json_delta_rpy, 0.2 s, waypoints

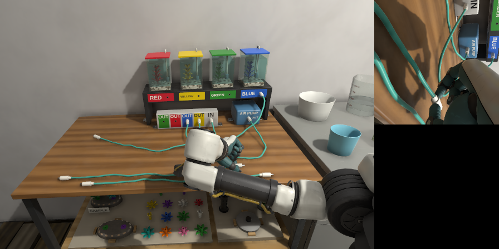R 387 -327 20, -62 -25 -74, 37 -93 0, 2, tips 18 34 107, 19 57 108, 6 44 66, -10 42 58, -21 41 53. Base. Camera 334 230 466, 31 -82 -48, -94 -34 -4

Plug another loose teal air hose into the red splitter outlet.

{"arm": {"position": {"x": -0.1, "y": 0.0, "z": 4.0}, "rotation": {"roll": 0.0, "pitch": 0.1, "yaw": 0.0}, "grip": 0.00, "thumb": {"thumb_x": 0.6, "thumb_y": 3.2, "thumb_z": -1.4}, "index": {"index_x": 0.5, "index_y": -2.9, "index_z": -1.4}, "middle": {"middle_x": 0.0, "middle_y": -0.1, "middle_z": 0.4}, "ring": {"ring_x": -0.5, "ring_y": 0.2, "ring_z": -0.7}, "little": {"little_x": 0.5, "little_y": -0.2, "little_z": 0.3}}}
